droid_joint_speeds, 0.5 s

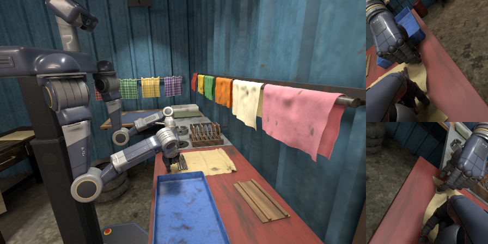R joints 46 13 -60 100 46 -89 -62, 377 -62 833, 1 1 -100, 11 99 1, 0, tips 16 39 122, 17 57 123, 6 44 65, -10 41 58, -21 40 52. L joints -27 13 31 96 32 -105 -83, 390 95 835, 1 -1 -100, -4 100 -1, 27, tips 15 -16 125, 15 -74 125, 7 -43 74, -10 -40 66, -21 -39 60. Torso joints 611. Base. Camera 384 -801 1290, 9 95 -29, 99 -11 -5

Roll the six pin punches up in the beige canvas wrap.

[-0.01, 0.01, 0.00, 0.00, 0.00, 0.00, 0.01, 0.80, -0.002, -0.027, 0.003, -0.001, 0.023, 0.003, 0.000, -0.001, 0.012, 0.000, -0.002, 0.013, 0.001, -0.003, 0.009, -0.01, 0.00, 0.00, 0.00, 0.00, 0.00, 0.01, 1.00, 0.005, -0.058, -0.015, 0.006, 0.048, -0.013, 0.000, 0.000, -0.004, 0.000, 0.000, -0.005, -0.001, 0.000, -0.004, 0.000, 0.000, 0.000, 0.000]
